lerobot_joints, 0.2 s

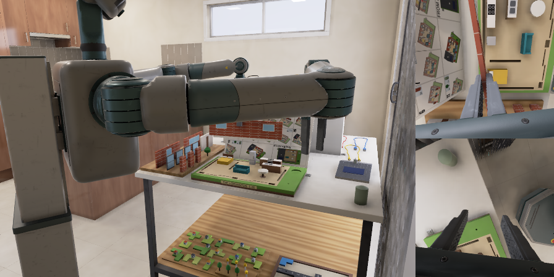R joints 92 28 -85 79 -90 96 -42, 704 -170 178, 0 0 -100, -100 -7 0, 66. L joints 94 36 -86 77 -89 97 -7, 713 269 192, -1 0 -100, -74 -67 0, 8. Torso joints 687. Base. Camera -97 -874 478, 47 85 -25, 87 -49 -2
{"right_j1.pos": 91.9, "right_j2.pos": 27.7, "right_j3.pos": -84.8, "right_j4.pos": 78.9, "right_j5.pos": -89.8, "right_j6.pos": 96.3, "right_j7.pos": -42.5, "right_grip.pos": 51, "left_j1.pos": 93.6, "left_j2.pos": 35.7, "left_j3.pos": -85.8, "left_j4.pos": 76.7, "left_j5.pos": -88.6, "left_j6.pos": 97.1, "left_j7.pos": -6.6, "left_grip.pos": 6, "t1.pos": 686.7, "forward.pos": 0.0, "left.pos": 0.0, "turn_left.pos": 0.0}

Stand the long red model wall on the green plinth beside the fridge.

{"right_j1.pos": 91.9, "right_j2.pos": 27.7, "right_j3.pos": -84.8, "right_j4.pos": 79.1, "right_j5.pos": -89.7, "right_j6.pos": 96.3, "right_j7.pos": -42.4, "right_grip.pos": 51, "left_j1.pos": 90.3, "left_j2.pos": 31.4, "left_j3.pos": -86.6, "left_j4.pos": 72.1, "left_j5.pos": -91.0, "left_j6.pos": 93.3, "left_j7.pos": -14.7, "left_grip.pos": 0, "t1.pos": 686.7, "forward.pos": -0.1, "left.pos": 0.0, "turn_left.pos": 0.0}
